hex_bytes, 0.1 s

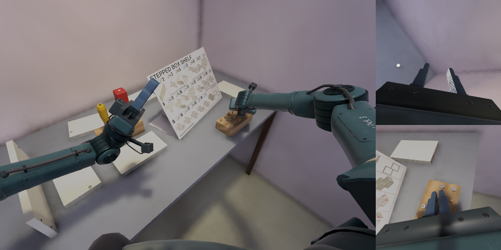R 260 512 679, 24 70 67, 94 0 -34, 6. L -84 208 374, 63 -67 39, -10 42 90, 45. Base. Head -22 42. Camera 578, 0 67 74, 100 0 0

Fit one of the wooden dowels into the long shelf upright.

84A7FF7B6800800800FFF80080080080080080097E800800800800800
